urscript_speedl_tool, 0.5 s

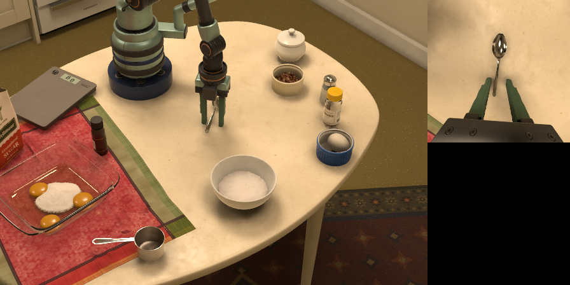R -8 1177 1363, -1 100 1, 97 1 -23, 33. Camera 1190, 0 68 74, 100 1 0

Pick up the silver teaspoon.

speedl(in_tool([-0.001, 0.001, -0.006, 0.00, 0.00, 0.00]), a=5)
rq_move(255)
